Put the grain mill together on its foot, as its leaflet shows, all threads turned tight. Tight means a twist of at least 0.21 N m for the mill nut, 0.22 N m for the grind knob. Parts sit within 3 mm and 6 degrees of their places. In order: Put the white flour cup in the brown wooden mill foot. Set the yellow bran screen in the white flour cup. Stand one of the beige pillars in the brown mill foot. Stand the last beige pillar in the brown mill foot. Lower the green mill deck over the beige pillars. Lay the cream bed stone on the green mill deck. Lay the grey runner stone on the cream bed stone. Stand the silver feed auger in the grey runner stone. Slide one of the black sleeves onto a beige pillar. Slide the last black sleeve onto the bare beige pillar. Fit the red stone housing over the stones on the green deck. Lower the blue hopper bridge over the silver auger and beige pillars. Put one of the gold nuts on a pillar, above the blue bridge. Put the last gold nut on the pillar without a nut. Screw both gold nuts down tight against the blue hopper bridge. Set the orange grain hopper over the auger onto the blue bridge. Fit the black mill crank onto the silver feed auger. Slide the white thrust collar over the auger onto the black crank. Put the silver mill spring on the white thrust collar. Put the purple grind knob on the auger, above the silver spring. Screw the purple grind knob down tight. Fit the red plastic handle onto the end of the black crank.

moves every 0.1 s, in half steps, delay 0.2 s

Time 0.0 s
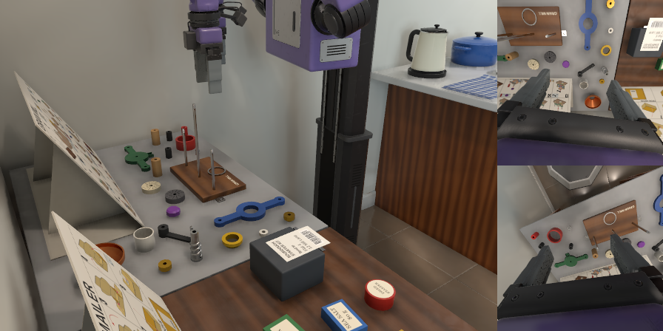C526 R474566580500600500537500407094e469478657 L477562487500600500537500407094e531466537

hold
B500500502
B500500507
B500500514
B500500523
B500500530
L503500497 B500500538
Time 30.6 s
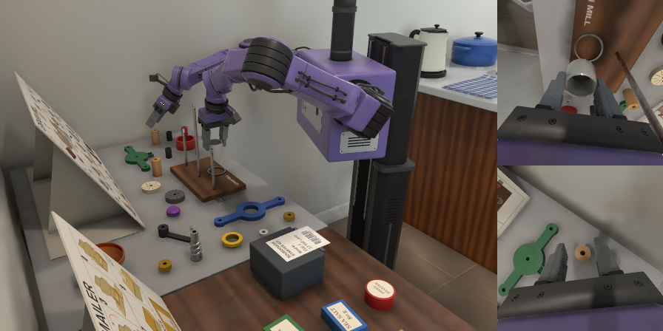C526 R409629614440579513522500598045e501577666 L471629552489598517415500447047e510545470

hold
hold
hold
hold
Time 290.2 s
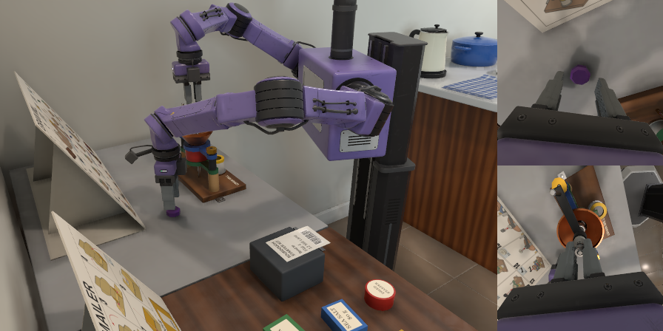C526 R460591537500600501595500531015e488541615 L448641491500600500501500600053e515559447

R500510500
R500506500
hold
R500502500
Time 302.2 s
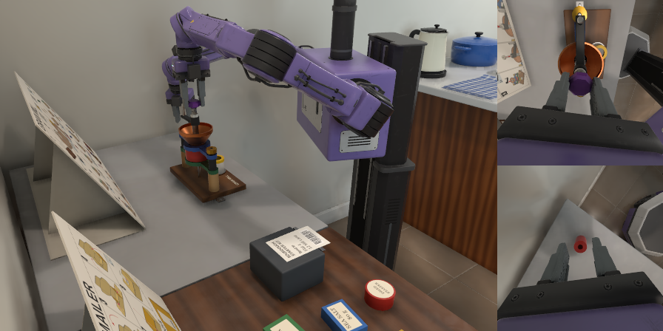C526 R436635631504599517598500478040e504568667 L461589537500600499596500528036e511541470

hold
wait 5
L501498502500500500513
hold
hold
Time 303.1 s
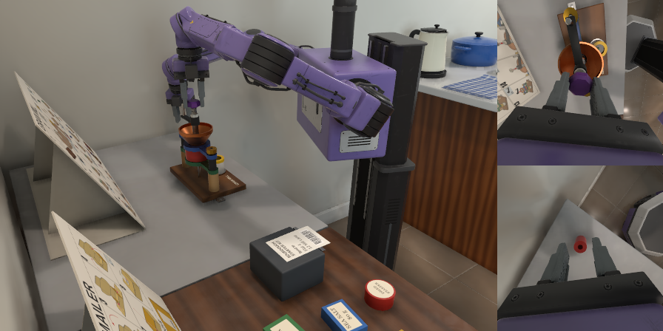C526 R436635631504599517598500478040e504568667 L460589537500600500598500518036e510543470

hold
L499500498500484500500e499500498
L499500498500444500500
L502500499500404500500
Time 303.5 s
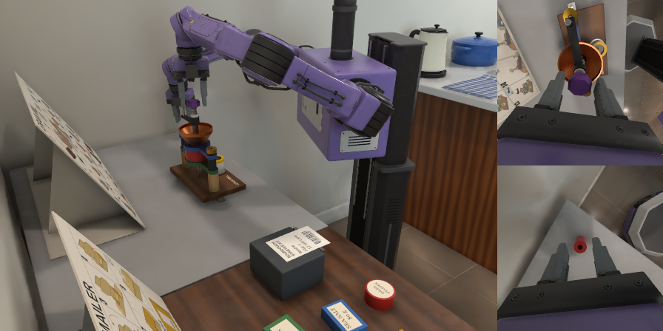C526 R436635631504599517598500478040e504568667 L461589537500600500598500518049e510543470

L502500499501376502500
L503498501501366502500
L500498500501364502500e531454521
L500498500502364499500
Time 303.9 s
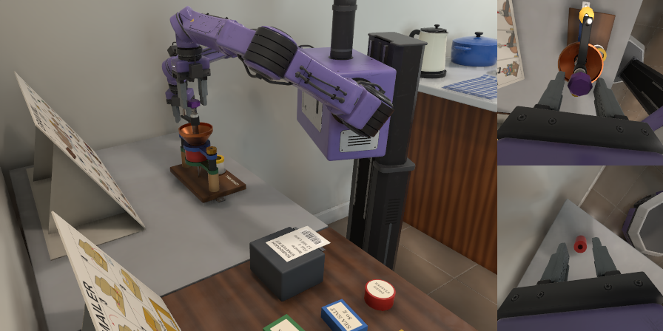C526 R436635631504599517598500478040e504568667 L461589537500600499582500557049e513539471

L500498500502364499500
L500498500502364499500
L500500500500364500500
L500500500500364500500
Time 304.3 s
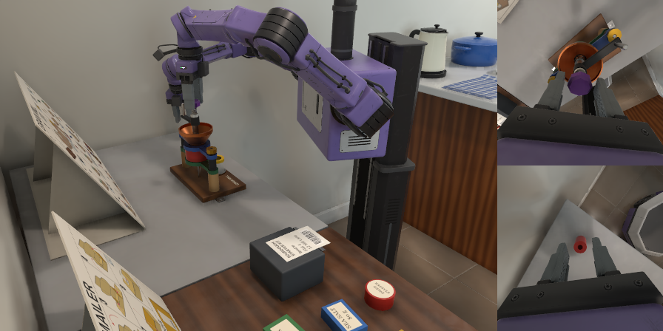C526 R436635631504599517598500478040e504568667 L461589537500600500518500598049e518531475

L500500500500364500500
L500498500500364500500e532468543
L500498500500364500500
L500498500500364500500
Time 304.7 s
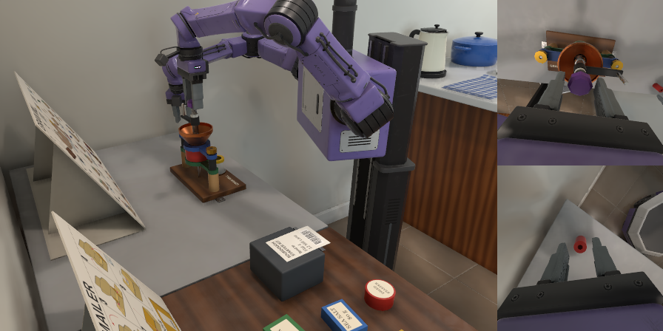C526 R436635631504599517598500478040e504568667 L461589537500600500443500582049e524524482

L500500500500364500500
L502500499500380500460
L500500500500420500460
L501500497500460500463
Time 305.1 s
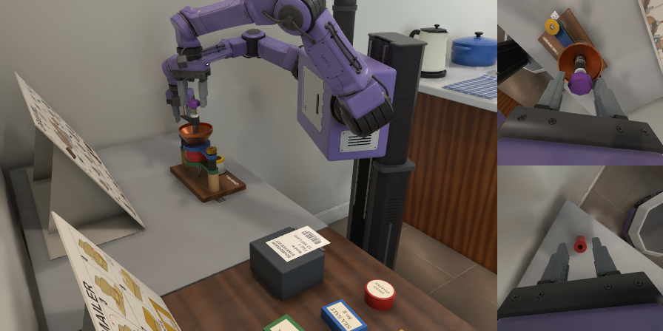C526 R436635631504599517598500478040e504568667 L461589537500600500402500518049e529519490

hold
L502500499500514500500
L502500499500558500500
L502500499500600500500
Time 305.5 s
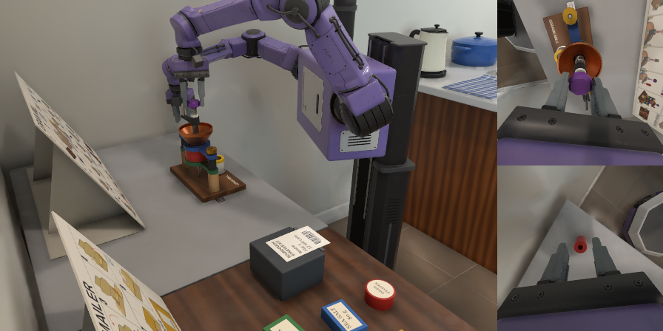C526 R436635631504599517598500478040e504568667 L460589537500600500402500482037e531518494

L502500499500626500500
L501500497500636500500
L501500497500636500500
L501500497500638500500
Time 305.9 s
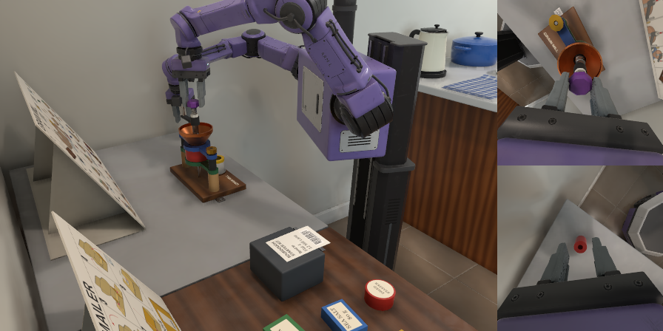C526 R436635631504599517598500478040e504568667 L460589537500600500403500525037e528520489

L499500498500636500500
L499500498498636501500
L499500498498636501500
L500500500498636501500e464546461
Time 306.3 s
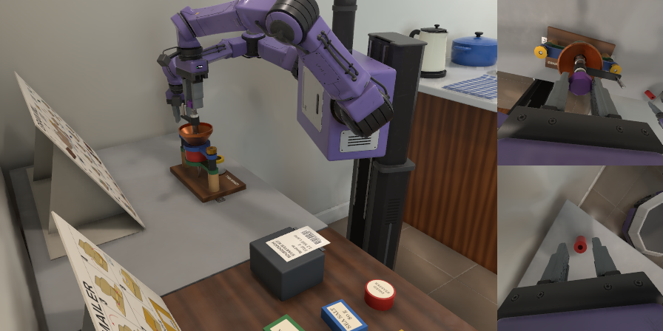C526 R436635631504599517598500478040e504568667 L461589537500600500450500586037e523525481

L500500500500636500500
L500500500500636500500
L500500500500636500500
L500500500500638500500
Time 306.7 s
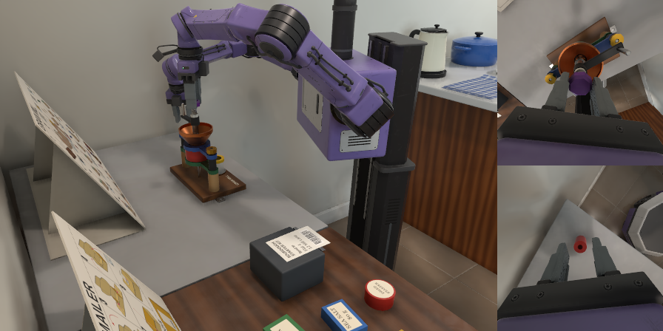C526 R436635631504599517598500478040e504568667 L461589537500600500525500597037e517532474

L500500500498638501500e470554480
L500500500498620501500
L500500500500580500500
hold
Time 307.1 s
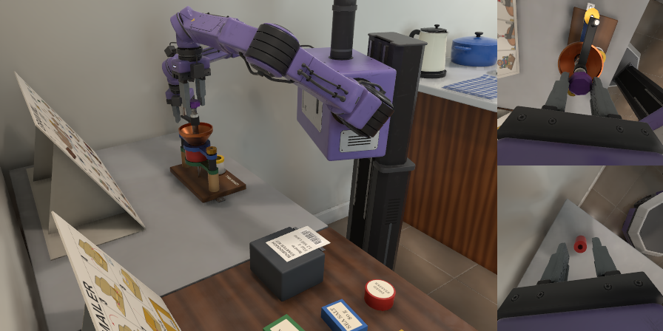C526 R436635631504599517598500478040e504568667 L461589537500600500587500550037e512540470

hold
hold
hold
hold
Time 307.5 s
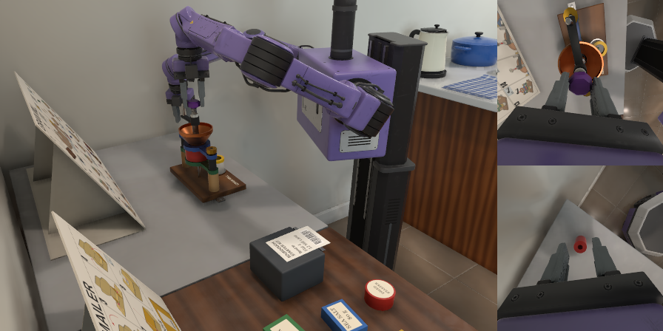C526 R436635631504599517598500478040e504568667 L461589537500600500598500517037e510544469

hold
hold
L501502502
hold
hold
L501502502500500500512
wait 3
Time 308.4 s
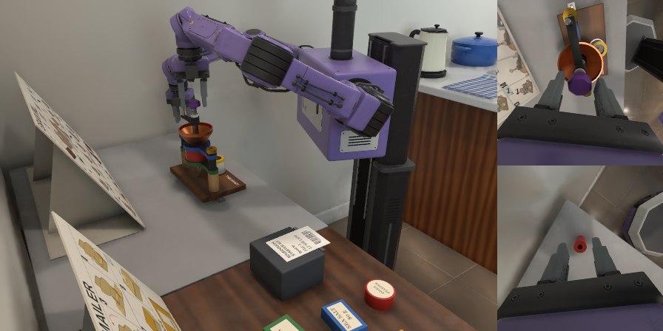C526 R436635631504599517598500478040e504568667 L461589537500600500598500517049e510544470

L499498498500484500500
L500500500500444500500
L500500500500402500500
L501500502501376502500
L502498499501366502500e529452518
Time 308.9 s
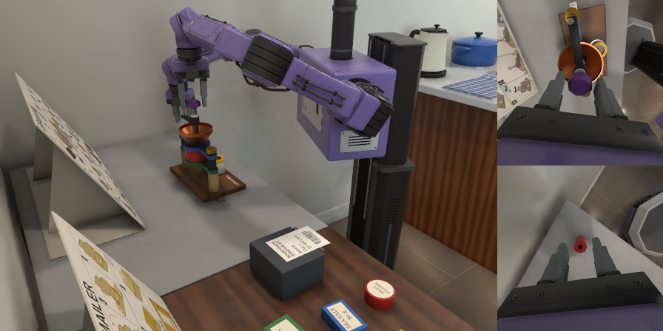C526 R436635631504599517598500478040e504568667 L460589537500600500597500526049e510543470

L502498499501364502500
L500498500502364499500
L500498500502364499500
L500498500502364499500
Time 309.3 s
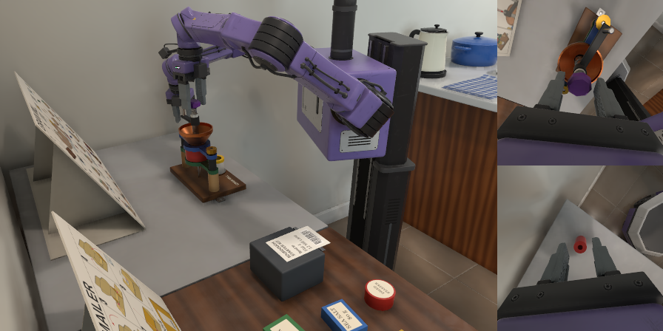C526 R436635631504599517598500478040e504568667 L461589537500600499554501584049e515535473

L500500500500364500500
L500500500500364500500e531462537
L500500500500364500500
L500498500500364500500
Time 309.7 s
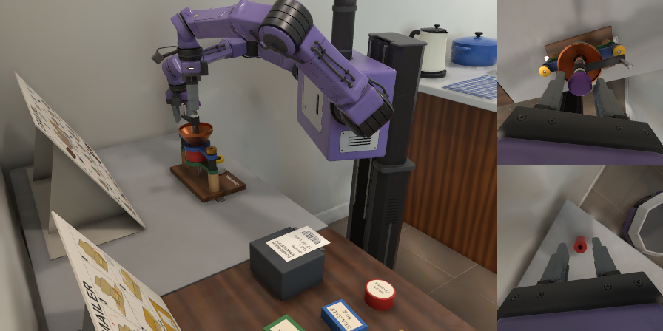C526 R436635631504599517598500478040e504568667 L461589537500600500479500598049e521527478

L502500499500364500500
L500498500500364500500
L500500500500364500500
L499498498500380500460
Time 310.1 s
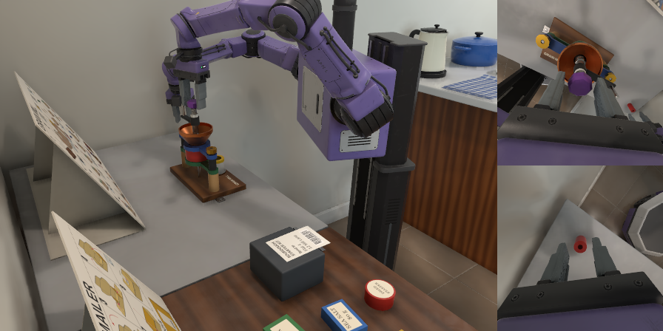C526 R436635631504599517598500478040e504568667 L461589537500600500416500554049e526522486

L499500498500420500460
L502498499500462500490
L502498499500488500490
L502498499500514500490
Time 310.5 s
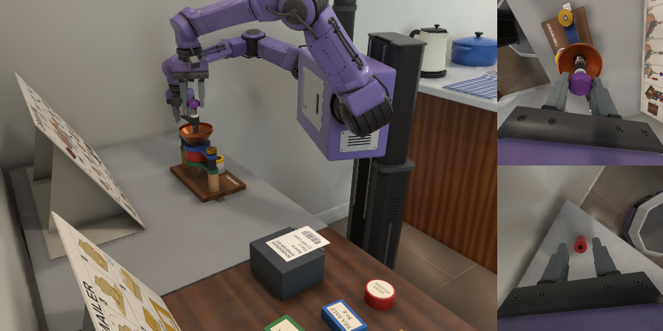C526 R436635631504599517598500478040e504568667 L460589537500600500401500488038e531518494

L502500499500556500500
L502500499500598500500
L502500499500626500500
L502500499500636500500
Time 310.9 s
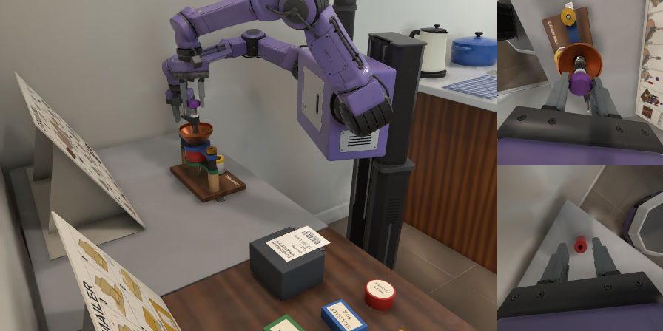C526 R436635631504599517598500478040e504568667 L460589537500600500400500491037e531518493

L502500499500638500500
L502500499500638500500
L500500500500636500500
L500500500500636500500e462542453
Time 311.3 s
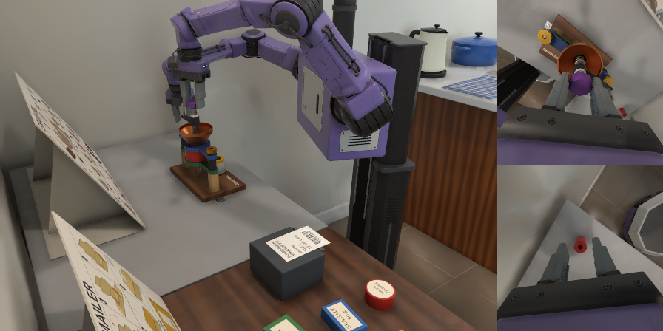C526 R436635631504599517598500478040e504568667 L461589537500600499420500561037e526522485

L500498500500636500500
L500500500500636500500
L500500500500636500500
L500500500500636500500
